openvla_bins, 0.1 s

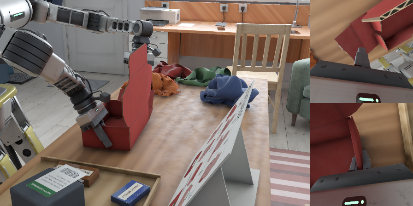R -144 121 1109, 49 85 21, -22 35 -91, 9. L -72 -75 1374, -13 97 19, -81 1 -58, 0. Base. Camera 534, 1 -93 -35

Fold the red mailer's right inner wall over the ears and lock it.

122 132 118 128 131 129 0 129 129 129 126 115 126 1 128 128 128
